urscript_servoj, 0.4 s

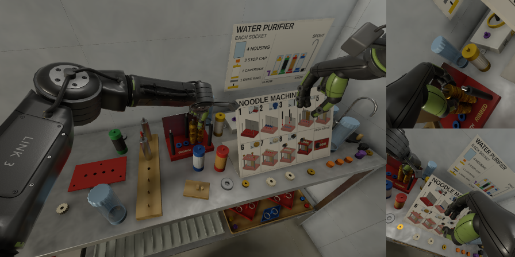R joints 128 68 -95 119 92 -81 43, 424 -259 1175, 0 0 -100, 98 18 0, 22, tips 14 29 124, 24 66 126, 6 65 125, -10 41 66, -21 39 59. L joints 101 5 -117 72 70 -59 72, 610 -12 951, 1 11 -99, -100 9 0, 21, tips 14 -29 123, 24 -66 125, 5 -64 125, -10 -43 56, -22 -41 51. Torso joints 429. Base. Head 2 43. Camera 105 0 1403, 72 2 -69, 3 -100 0
servoj([2.2260, 1.1868, -1.6601, 2.0847, 1.6039, -1.4218, 0.7482]) # right
rq_move(198) # right
set_thumb([0.014, 0.029, 0.124]) # right
set_index([0.024, 0.066, 0.126]) # right
set_middle([0.006, 0.065, 0.125]) # right
set_ring([-0.010, 0.041, 0.066]) # right
set_little([-0.021, 0.039, 0.059]) # right
servoj([1.7706, 0.0800, -2.0339, 1.2590, 1.2148, -1.0267, 1.2626]) # left
rq_move(198) # left
set_thumb([0.014, -0.029, 0.123]) # left
set_index([0.024, -0.066, 0.125]) # left
set_middle([0.005, -0.064, 0.125]) # left
set_ring([-0.010, -0.043, 0.056]) # left
set_little([-0.022, -0.041, 0.051]) # left
set_torso([0.429])
set_base([0.000, 0.000, 0.0000])
set_head([0.0310, 0.7592])

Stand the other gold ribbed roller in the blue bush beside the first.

servoj([2.2253, 1.1858, -1.6604, 2.0832, 1.6037, -1.4213, 0.7476]) # right
rq_move(197) # right
set_ring([-0.010, 0.040, 0.065]) # right
servoj([1.7665, 0.0792, -2.0352, 1.2562, 1.2134, -1.0247, 1.2622]) # left
rq_move(178) # left
set_thumb([0.014, -0.024, 0.124]) # left
set_index([0.023, -0.071, 0.125]) # left
set_middle([0.005, -0.068, 0.125]) # left
set_little([-0.021, -0.041, 0.051]) # left
set_base([0.000, 0.000, 0.0001])
